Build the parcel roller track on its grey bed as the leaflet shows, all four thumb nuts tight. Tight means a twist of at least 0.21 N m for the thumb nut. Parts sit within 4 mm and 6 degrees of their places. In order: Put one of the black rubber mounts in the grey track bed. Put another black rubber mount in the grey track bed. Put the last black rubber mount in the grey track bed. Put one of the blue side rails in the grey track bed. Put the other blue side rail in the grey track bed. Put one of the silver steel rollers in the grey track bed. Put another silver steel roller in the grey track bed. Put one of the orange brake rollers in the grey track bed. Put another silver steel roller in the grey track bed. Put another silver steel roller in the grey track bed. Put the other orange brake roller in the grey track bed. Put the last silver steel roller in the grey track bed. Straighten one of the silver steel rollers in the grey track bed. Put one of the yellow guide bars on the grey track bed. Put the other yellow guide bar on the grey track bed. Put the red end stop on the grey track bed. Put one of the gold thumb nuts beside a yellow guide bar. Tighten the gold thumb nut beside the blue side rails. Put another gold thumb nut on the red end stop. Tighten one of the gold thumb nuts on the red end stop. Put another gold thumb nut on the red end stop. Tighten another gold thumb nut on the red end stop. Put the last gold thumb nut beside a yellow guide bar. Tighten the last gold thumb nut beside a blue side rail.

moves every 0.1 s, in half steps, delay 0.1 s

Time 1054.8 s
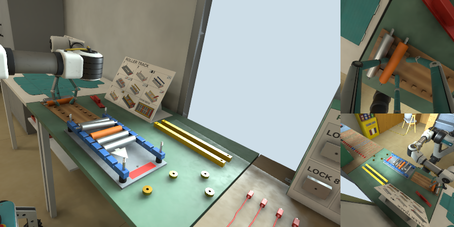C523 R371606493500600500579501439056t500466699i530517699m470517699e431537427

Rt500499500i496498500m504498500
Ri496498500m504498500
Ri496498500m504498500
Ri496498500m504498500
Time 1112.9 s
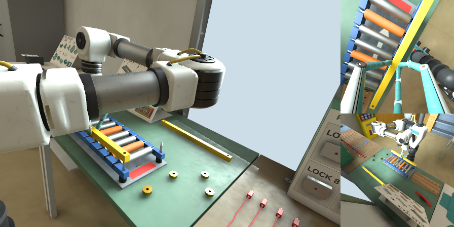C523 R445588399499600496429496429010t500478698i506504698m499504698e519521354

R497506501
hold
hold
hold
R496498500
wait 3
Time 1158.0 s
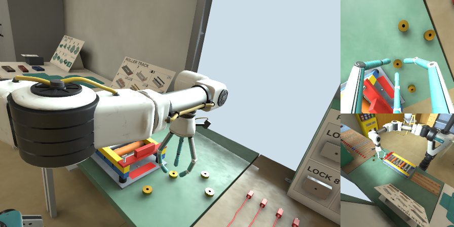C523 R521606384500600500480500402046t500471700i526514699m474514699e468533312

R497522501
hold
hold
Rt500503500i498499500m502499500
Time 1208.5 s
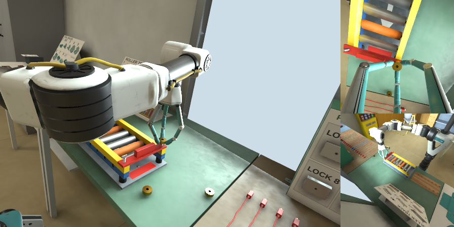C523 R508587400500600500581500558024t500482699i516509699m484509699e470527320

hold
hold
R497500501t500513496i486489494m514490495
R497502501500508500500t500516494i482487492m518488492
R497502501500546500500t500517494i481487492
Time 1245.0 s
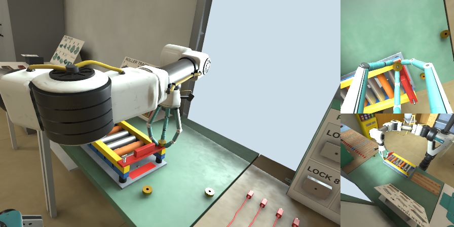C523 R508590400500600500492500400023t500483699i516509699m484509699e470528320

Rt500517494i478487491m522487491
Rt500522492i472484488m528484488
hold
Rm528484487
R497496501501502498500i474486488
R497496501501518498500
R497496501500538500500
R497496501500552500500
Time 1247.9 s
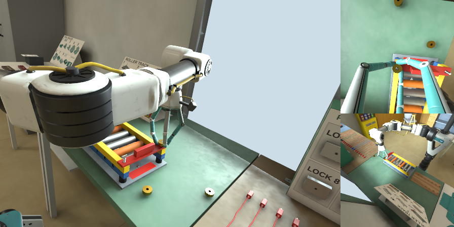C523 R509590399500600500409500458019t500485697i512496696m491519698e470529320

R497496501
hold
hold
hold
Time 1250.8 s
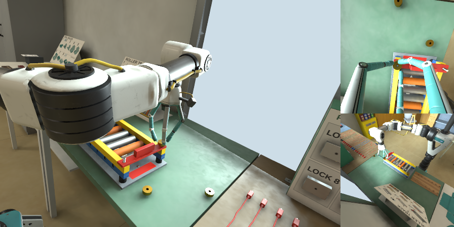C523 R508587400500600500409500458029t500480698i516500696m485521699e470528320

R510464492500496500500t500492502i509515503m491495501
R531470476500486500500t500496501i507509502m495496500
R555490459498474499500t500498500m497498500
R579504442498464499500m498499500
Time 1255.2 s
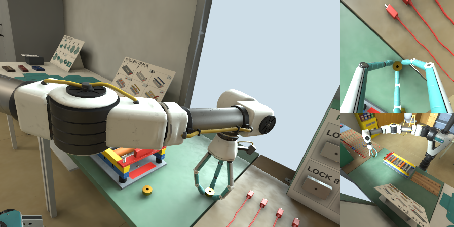C523 R550609369500600500453500412027t500481700i517511699m482510700e472535325

Rt500499500i496498500m499500500
Rt500503499i496497499m504497499
Rt500507498i491495497m509494497
Rt500509497m511494496
Ri492495497
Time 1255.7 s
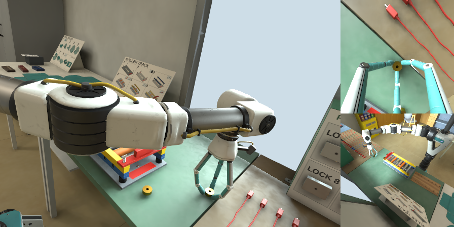C523 R550609369500600500453500412025t500482699i516510699m483510699e472535325

hold
Ri492494497
Ri491494497m509493497
hold
Rt500508498
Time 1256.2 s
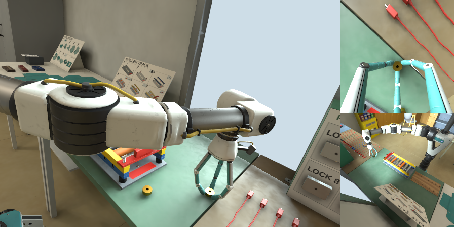C523 R550609369500600500453500412024t500482699i516510699m484510699e472535325

Ri490493497m510493497
Ri490493496
Rt500509497m511493496
hold
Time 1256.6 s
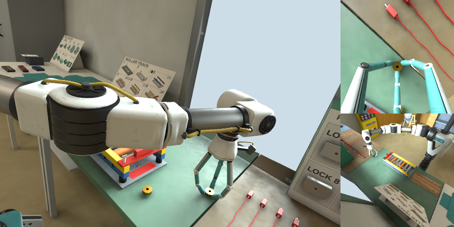C523 R550609369500600500453500412024t500482699i516510699m484510699e472535325

R496494500
R495480501500498500500i490493496m511492496
R490464501500494500500
R474450501500474500500
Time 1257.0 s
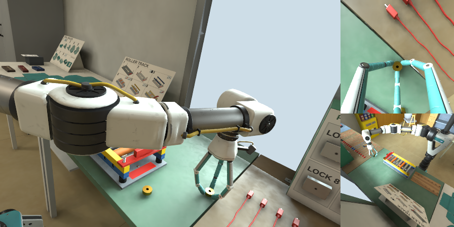C523 R550608369500600500454500411024t500482699i516510699m484510699e472534324

R452446499500448500500e490478462
R427444498500420500500
R408444498500402500500
R398448499500390500500
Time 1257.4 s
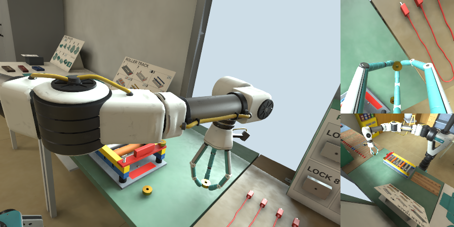C523 R542599369501600500487500401024t500482699i516510699m484510699e468531314

R395450500500386500500t500511497i489491495m513491495
R395454500499386502500
R395456500499386502500
R395458500498384503500t500510497
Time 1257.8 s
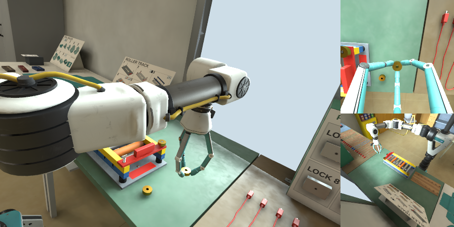C523 R524591370502600500553499415024t500482699i516509699m484509699e463530302

R396460498498384503500
R396464498499384502500
R396468498499386502500
R395470500499386502500
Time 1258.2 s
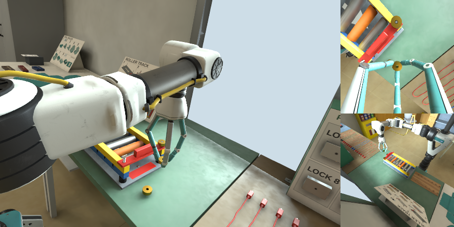C523 R505584370502600500596498472024t500482699i516509699m484509699e458529294

R398476499498388503500
R405486499498394503500
R416496501499406502500
R436508501499430502500
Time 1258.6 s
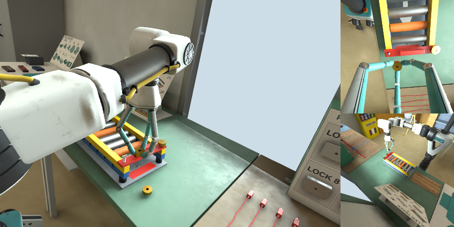C523 R488581370501600500592499538024t500482699i516509699m484509699e455530289

R455516501501454503500
R477514500501476503500
hold
hold
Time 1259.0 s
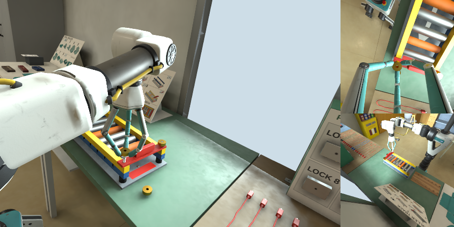C523 R481584370500600500578500562024t500482699i516509699m484509699e453530288

hold
Ri489492496m512490495
hold
hold
hold
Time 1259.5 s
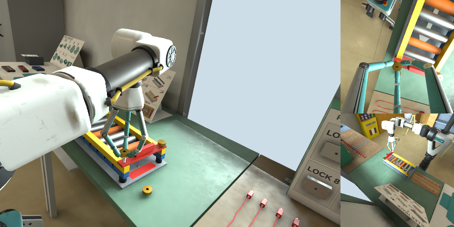C523 R481584370500600500578500562024t500482699i516509699m484509699e453530288

hold
R497498501
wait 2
R499500502
R501502503
R501506503
R499506502
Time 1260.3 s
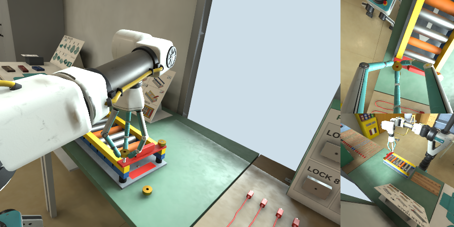C523 R481584370500600500578500562024t500482699i516509699m484509699e454531288

R497506501
R496506500
R497506501
R497506501
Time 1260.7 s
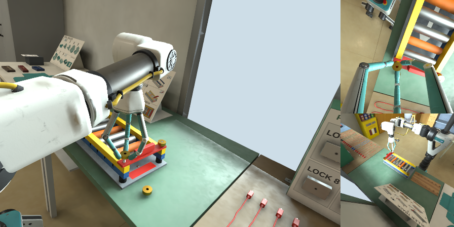C523 R481586370500600500578500562024t500482699i516509699m484509699e453531288

R497504501
R497502501
hold
hold
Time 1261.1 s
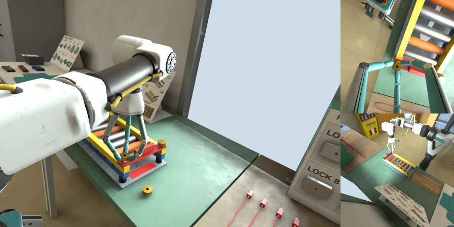C523 R482587370500600500578500562024t500482699i516509699m484509699e453531288

hold
R497500501t500516495i484489494m517489493
R497502501498508499500t500517495i483488493m518488493
R497502501500546500500e499494495
R497500501500590500500m518488492
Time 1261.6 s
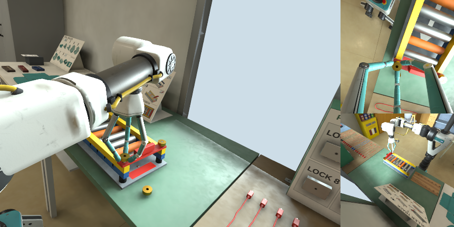C523 R482588370500600500583500555023t500482699i516508698m484509699e453531288

R497498501501622498500
R496498502501634498500
R498498503500636500500
R499498502500636500500
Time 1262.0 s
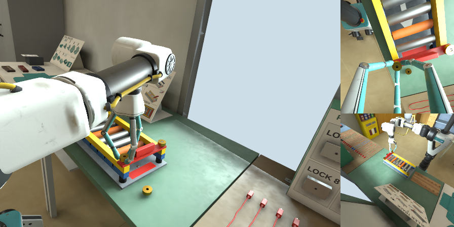C523 R482588370500600500598500481023t500482699i516508698m485509699e453531287

R498498503500638500500m517486493
R499498502501638498500
R499498502501638498500
R499498502501636498500e497496493
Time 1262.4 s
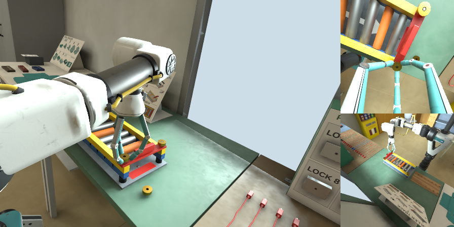C523 R482588370500600500551500414023t500482699i515509698m484509699e453531288

R499498502501636498500
R499498502501636498500
R499498502501638498500
R499498502500638500500i484487493m519486492
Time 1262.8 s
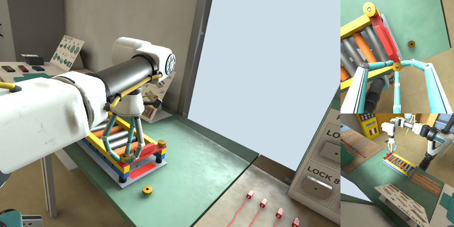C523 R481588370500600500469500405023t500483699i515509698m484509699e453531287

R499498502500638500500
R499498502500636500500
R499498502501636498500
R499498502501638498500e497496493
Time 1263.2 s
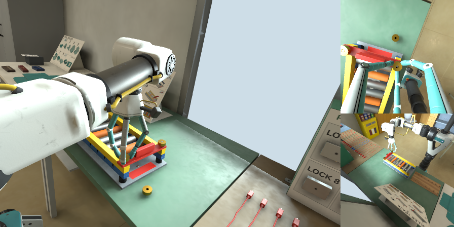C523 R481588370500600500409500460023t500483699i516509699m484510699e453531288

R499498502501638498500
R499498502500638500500
R499498502500636500500
R499498502500636500500
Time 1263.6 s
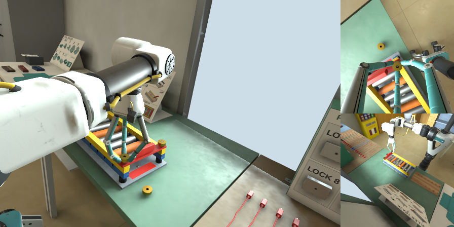C523 R481588370500600500409500542023t500483699i516509699m485510699e453530287

R499498502501636498500i482487493m516484492
R497498501501638498500
R497498501500638500500
R497498501502630501500
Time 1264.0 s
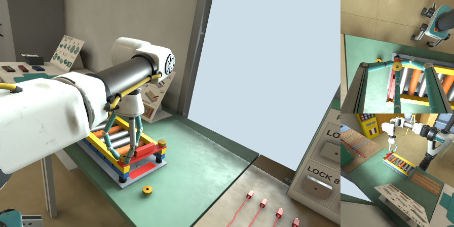C523 R481588370501600500471500596023t500482699i516508699m485509699e453531288

R497498501502590501500e499496495
R497498501500546500500
hold
hold
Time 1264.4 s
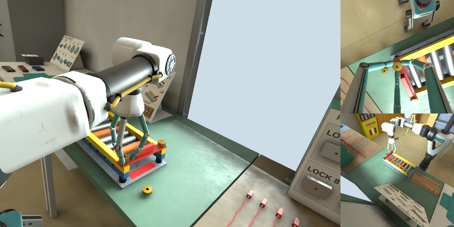C523 R481588370500600500511500599023t500482699i516508699m485508699e453530288

hold
R497496501t500513496i486492495m512489495
Rt500504499i495497499m504496499
R497492501t500499500i501500500m499500500
R497490501501492498500t500499500i501500500m499501500
R497492501500452500500t500498500i502501500m499501500
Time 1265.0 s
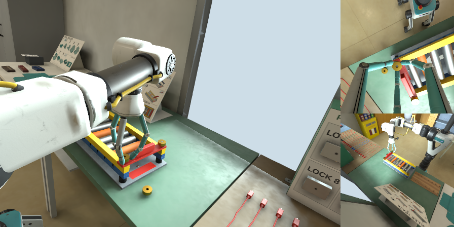C523 R481588370500600500511500599026t500480699i517509699m483509699e453530288

R497494501500406500500t500498500m498501500
R497496501500372500500t500498500i502501500
R498496499500362500500
R498498499498358499500
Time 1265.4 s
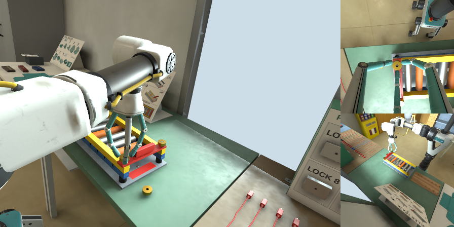C523 R482587370500600500455500589031t500477700i519510699m482510699e453530288

R497498501498358499500t500499500i500501500m499501500
R497498501500358500500i500501500m498501500e499496495
R496496500500358500500
R496496500500358500500
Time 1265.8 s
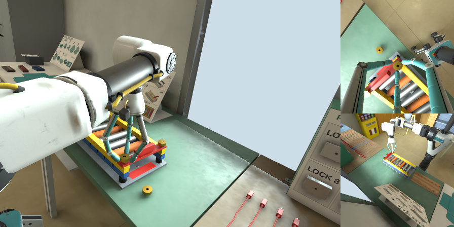C523 R482588370500600500403500523033t500476700i520511699m480511699e453530288

R497498501500358500500i501501500
R497498501500358500500
R497498501501358498500
R496496500501358498500
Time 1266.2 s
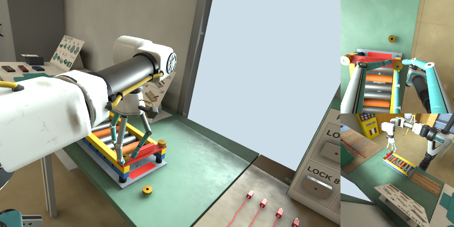C523 R482587370500600500420500440035t500476700i521512699m480511699e453531288

R497496501498358499500
R497498501498360499500
R497498501500360500500e499496495
R497498501500358500500
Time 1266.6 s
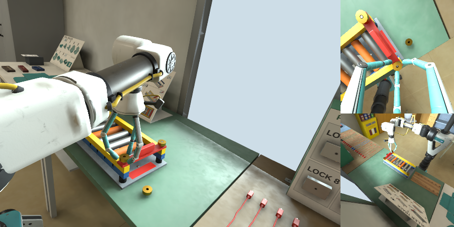C523 R482587370500600500495500400035t500476700i521512699m480511699e453531288

R497496501500358500500
R497498501500358500500
R497498501500358500500
R496496500500358500500
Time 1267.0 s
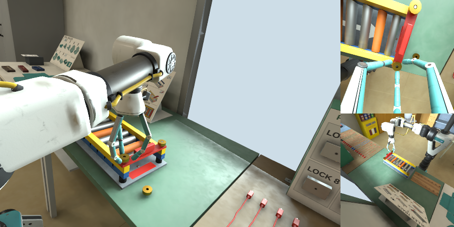C523 R482587370500600500573500432035t500476700i521512699m480511699e453531288

R496496500498358499500
R497496501498358499500
R497498501500358500500e499496497
R497498501500358500500
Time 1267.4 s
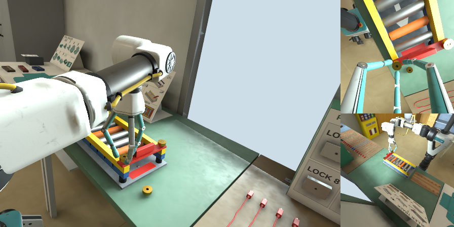C523 R482587370501600500599499513035t500476700i521512699m480511699e453531288

R497498501500366500500t500503500i498499500m502499500
R497500501500408500500t500505500i496498500m504498500
R497502501500454500500t500505500
R497502501t500501500i496498500m504498500
